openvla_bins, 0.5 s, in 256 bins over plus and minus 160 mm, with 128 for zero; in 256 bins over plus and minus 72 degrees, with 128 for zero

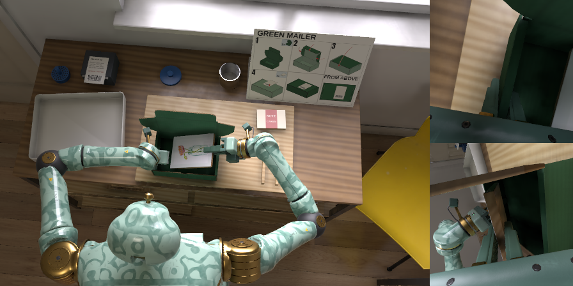R -22 27 1452, -89 7 45, 45 31 84, 12. L -215 49 1549, 2 3 100, 100 9 -2, 10. Base. Camera 1516, 0 -32 -95

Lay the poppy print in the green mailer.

101 134 153 127 132 126 1 128 128 128 128 128 128 21 128 128 128
